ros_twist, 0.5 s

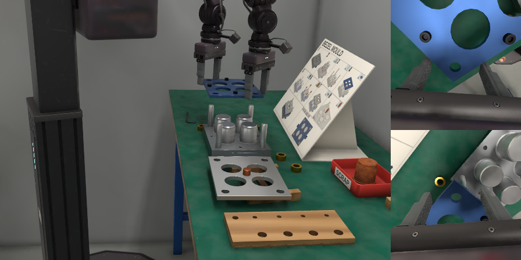R 462 -59 135, 0 -1 -100, -91 -42 1, 75. L 403 133 133, -1 1 -100, -90 -44 0, 74. Base. Camera -260 -1097 488, 42 83 -36, 90 -44 4

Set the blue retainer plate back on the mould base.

right_twist: {linear: {x: 0.000, y: -0.002, z: 0.000}, angular: {x: 0.00, y: 0.00, z: 0.00}}
right_gripper: {position: 0.069}
left_twist: {linear: {x: 0.000, y: -0.002, z: 0.000}, angular: {x: 0.00, y: 0.00, z: 0.00}}
left_gripper: {position: 0.069}
cmd_vel: {linear: {x: -0.109, y: -0.234}, angular: {z: -0.002}}
